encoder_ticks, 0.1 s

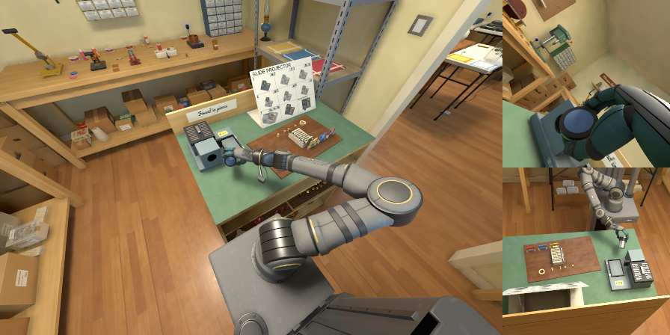R joints 114 65 84 137 -140 -21 50, 433 -35 120, 57 34 -75, 53 55 65, 44, tips 13 12 104, 20 68 105, 6 68 105. Torso joints 535. Base. Camera 4 120 640, 53 -31 -79, -51 -86 0
3347,2788,3000,3611,453,1815,2620,44,13,12,104,20,68,105,6,68,105,535,0,0,2048

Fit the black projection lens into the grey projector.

3317,2842,2935,3614,432,1746,2464,29,14,28,102,19,59,104,6,60,103,535,0,0,2048
